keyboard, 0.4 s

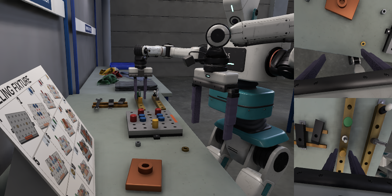R -33 313 1259, 0 100 0, 99 0 13, 38. L 190 244 631, 0 100 0, -43 0 90, 128. Base. Camera 372, 0 25 97, 100 -2 0

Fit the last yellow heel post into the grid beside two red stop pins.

R> f13 w1
